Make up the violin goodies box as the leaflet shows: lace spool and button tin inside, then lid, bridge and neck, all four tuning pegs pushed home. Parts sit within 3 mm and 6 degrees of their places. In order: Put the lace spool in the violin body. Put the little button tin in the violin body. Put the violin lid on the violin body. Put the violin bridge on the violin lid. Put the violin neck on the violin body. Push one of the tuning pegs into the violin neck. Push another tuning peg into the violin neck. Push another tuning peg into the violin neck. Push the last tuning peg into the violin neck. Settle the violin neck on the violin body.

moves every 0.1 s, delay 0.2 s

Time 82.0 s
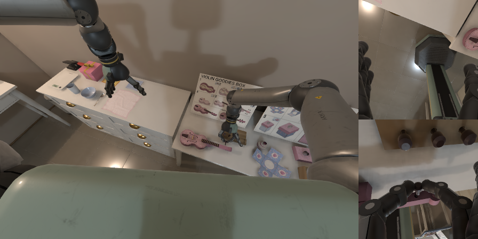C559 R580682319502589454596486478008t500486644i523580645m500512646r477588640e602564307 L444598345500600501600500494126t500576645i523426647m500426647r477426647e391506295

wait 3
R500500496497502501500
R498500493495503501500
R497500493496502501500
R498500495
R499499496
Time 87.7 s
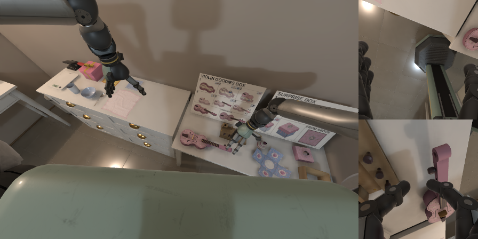C559 R585673318462592489449469419022t500480645i523602629m500519646r477602629e637562272 L444598345500600501600500494126t500576645i523426647m500426647r477426647e391506295

R506500501491542508500
R506500501490541509500
R506500502489540510500
R506501502488540512500e505499483
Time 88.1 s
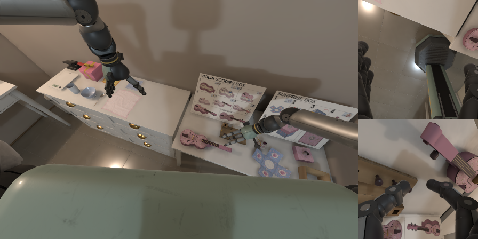C559 R588673320451587504416455469022t500480645i523602629m500519646r477602629e642564260 L444598345500600501600500494126t500576645i523426647m500426647r477426647e391506295

R506501502487540514500
R506501502486538516500
R506501501485537518500
R507501501485536519500
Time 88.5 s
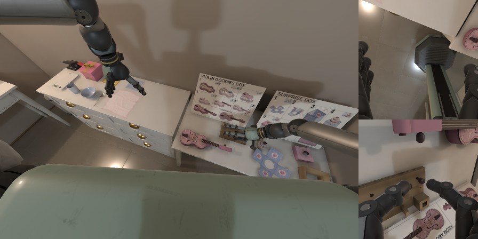C559 R591674322443579520426439530022t500479645i523602629m500519646r477602629e645564252 L444598345500600501600500494126t500576645i523426647m500426647r477426647e391506295

R506501502484534520500
R506501502483533521500
R506502502483532523500
R507502503482532525500
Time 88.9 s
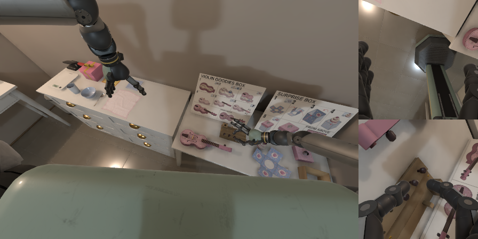C559 R593674323435568535473438573022t500479645i523602629m500519646r477602629e645566246 L444598345500600501600500494126t500576645i523426647m500426647r477426647e391506296

R507501503483529524500
R506502503483526524500
R505502503485522523500
R505501503488517519500
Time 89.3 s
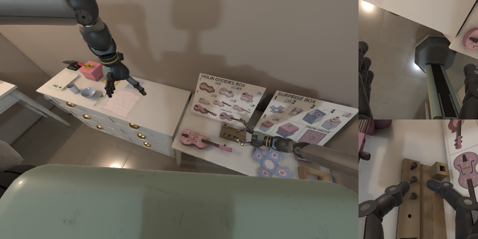C559 R597675325432555548530461587022t500479645i523602629m500519646r477602629e645570243 L444598345500600501600500494126t500576645i523426647m500426647r477426647e391506296

R504501501492512513500
hold
R500499499499501501500
R499499500500500500500
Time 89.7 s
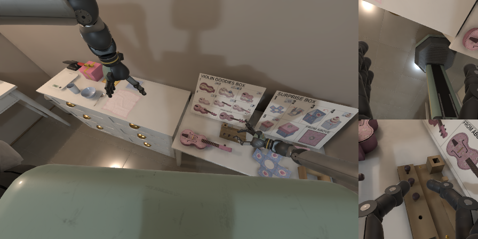C559 R599676327431547555556486582022t500479645i523602629m500519646r477602629e643575241 L444598345500600501600500494126t500576645i523426647m500426647r477426647e391506296

R499499499
hold
R499504499
R498514500
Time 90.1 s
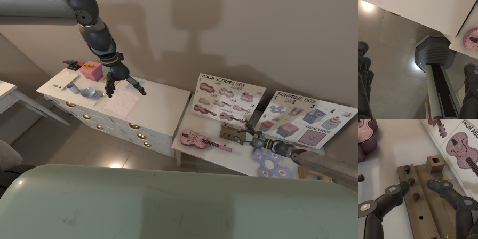C559 R599676327431546555556486582022t500479645i523602629m500519646r477602629e643576241 L444598345500600501600500494126t500576645i523426647m500426647r477426647e391506296

R497520500e492517510
R498519500
R499515500
R499511498
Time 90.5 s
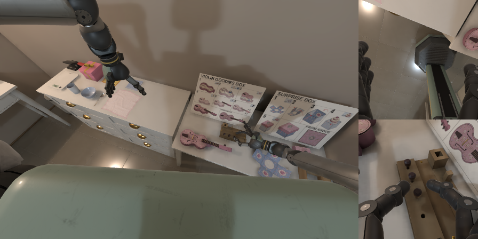C559 R598682327431546555556486582022t500479645i523602629m500519646r477602629e641580243 L444598345500600501600500494126t500576645i523426647m500426647r477426647e391506296

R499507499
hold
hold
R500499499
